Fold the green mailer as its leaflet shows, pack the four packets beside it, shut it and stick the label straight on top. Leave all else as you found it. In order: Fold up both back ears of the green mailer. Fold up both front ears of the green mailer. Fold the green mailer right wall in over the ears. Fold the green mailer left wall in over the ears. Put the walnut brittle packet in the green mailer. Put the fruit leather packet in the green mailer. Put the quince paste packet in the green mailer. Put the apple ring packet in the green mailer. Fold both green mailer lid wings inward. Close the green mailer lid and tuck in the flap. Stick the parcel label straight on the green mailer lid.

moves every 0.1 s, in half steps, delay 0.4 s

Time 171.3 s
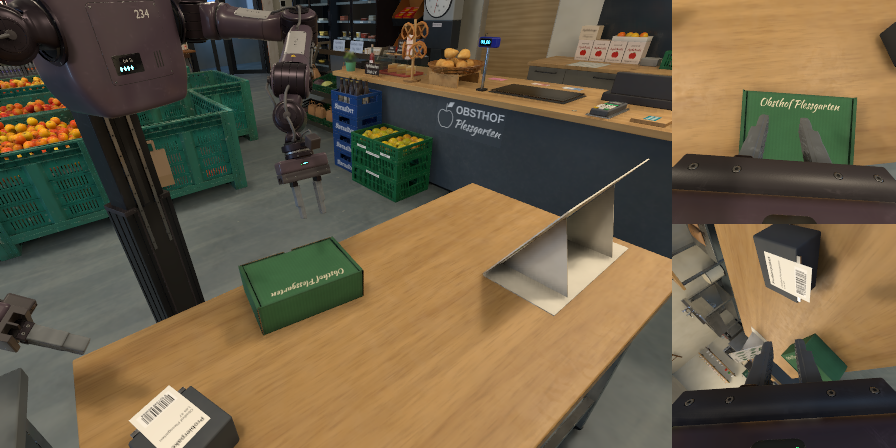C531 R400603346580559515441569541025e310499373 L483596429518591464411500455035e475508526

hold
hold
hold
hold
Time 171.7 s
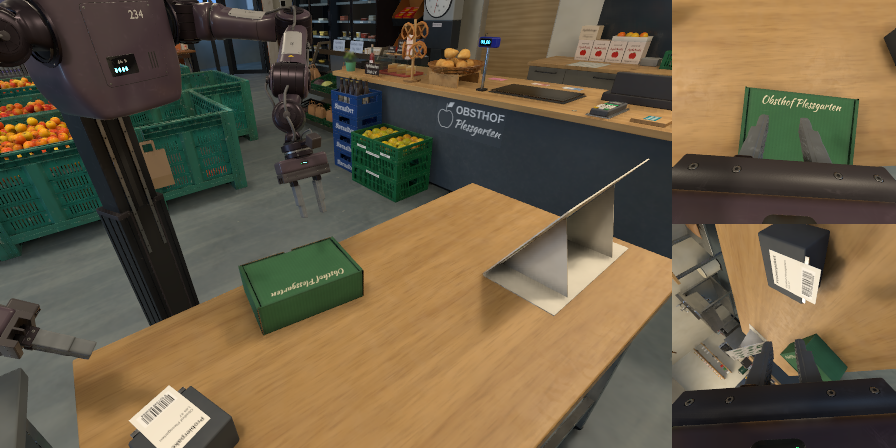C531 R403603345579559518440569539025e312499367 L483596431519591464412500452035e471508527

hold
hold
L500498506
hold
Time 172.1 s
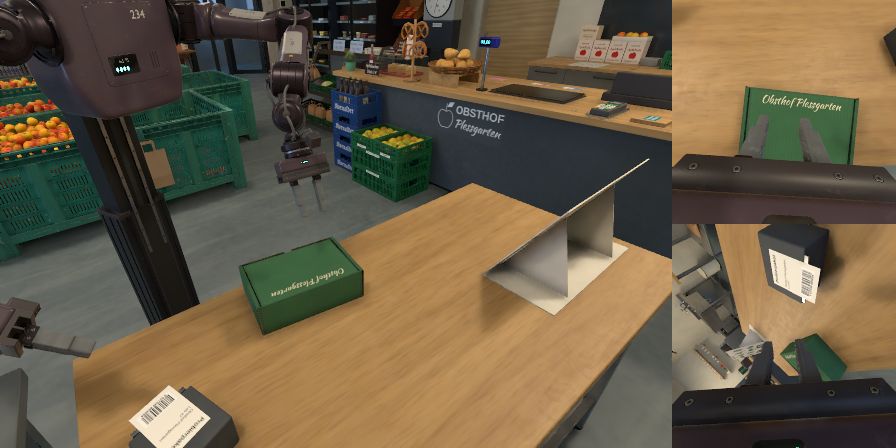C531 R403603345579559517440569539025e312499367 L483595430519591464412500453035e471507527

R499502502 L499502502
R497516501e500524500 L497516501e498518493
R499532502e500538500 L497534501e498534493
R499542504e502548501 L499542502e498540493
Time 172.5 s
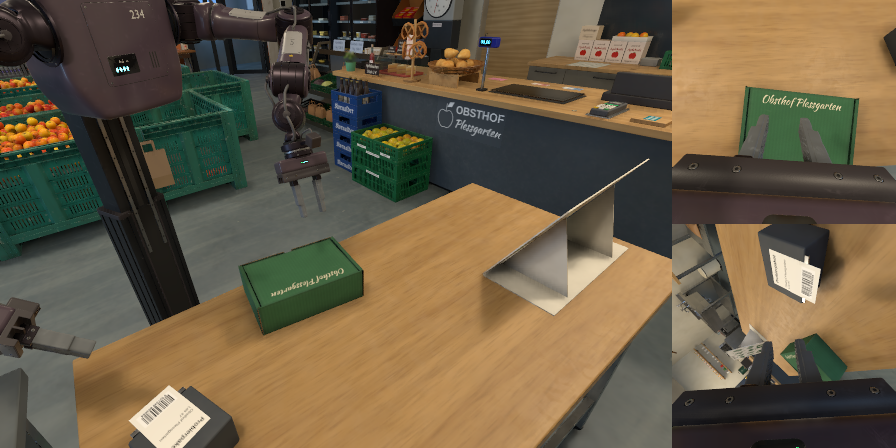C531 R403603345579559517440569539025e312499367 L483595431519591464412500452035e471507527

R499534504e500540500 L500534504e500536496
R499534504e500544500 L499538504e500540496
R499538504e500546500 L499540504e500544496
R499538504e502546501 L499538504e500542496
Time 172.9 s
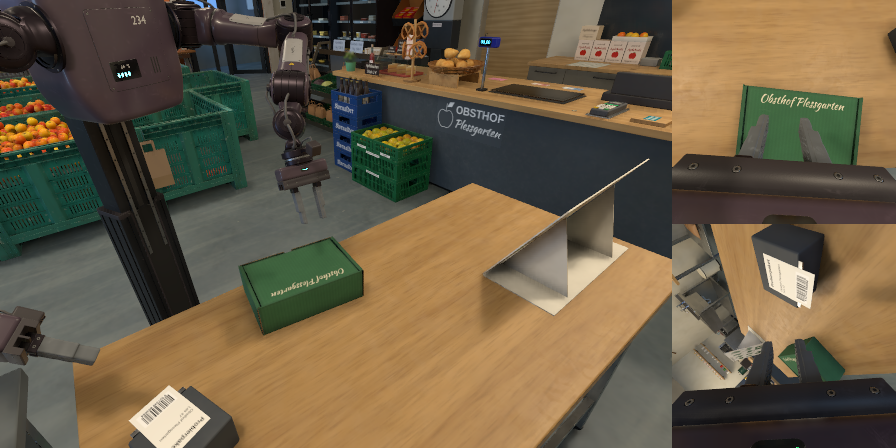C531 R403608345579559517440569539025e312504367 L483601430519591464412500452035e470511526

R499530502e500538500 L499530502e500536496
R499516502e500524500 L499516502e501526498
hold
hold
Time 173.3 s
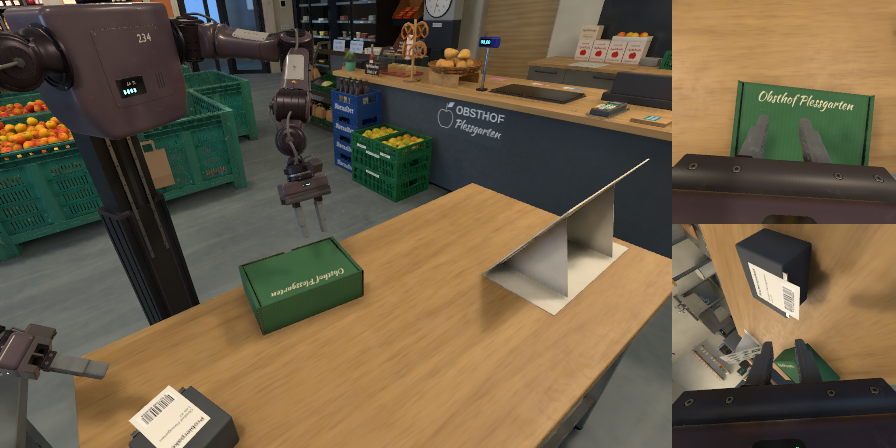C531 R403617345579559517440569539025e312513367 L483610431519591464412500452035e470520526

hold
hold
R503512503491500486500
R509526506483500472500
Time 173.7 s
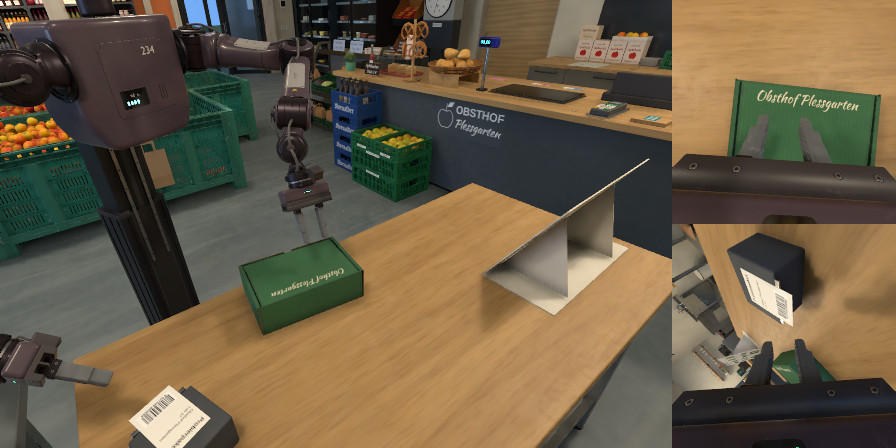C531 R403620345579559517440569539025e312517367 L483613430519591464412500453035e471525527

R510532508480500468500
R509530506478500468500
R510530506478500468500
R512530507478500468500
